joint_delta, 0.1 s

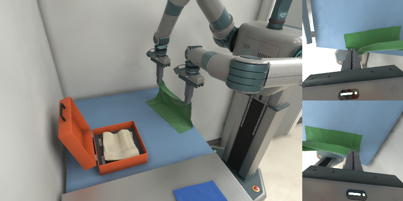R joints 136 -9 147 134 73 30 86, 420 -369 158, 0 0 -100, 5 -100 0, 3. L joints 99 0 -99 112 -85 78 -66, 408 -116 159, 0 0 -100, 5 -100 0, 2. Torso joints 755. Base. Camera 1011 513 749, -43 -70 -57, -86 51 2

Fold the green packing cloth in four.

R502489493492482515522497 L504503505494507504490498
